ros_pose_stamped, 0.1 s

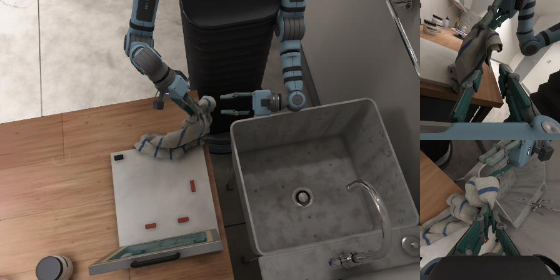R 414 -180 230, 32 46 -83, 55 63 56, 4. L 379 -72 152, -18 -98 -7, -89 13 44, 35. Camera 909 -213 1276, -35 5 -94, 18 98 -1
right_pose: {position: {x: 0.4145, y: -0.1801, z: 0.2304}, orientation: {x: 0.327, y: 0.898, z: 0.283, w: 0.076}}
right_gripper: {position: 0.0042}
left_pose: {position: {x: 0.3785, y: -0.0717, z: 0.1522}, orientation: {x: 0.583, y: -0.440, z: 0.309, w: 0.609}}
left_gripper: {position: 0.0354}

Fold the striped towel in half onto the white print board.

right_pose: {position: {x: 0.4146, y: -0.1800, z: 0.2304}, orientation: {x: 0.327, y: 0.898, z: 0.283, w: 0.076}}
right_gripper: {position: 0.0066}
left_pose: {position: {x: 0.3786, y: -0.0715, z: 0.1521}, orientation: {x: 0.583, y: -0.441, z: 0.309, w: 0.609}}
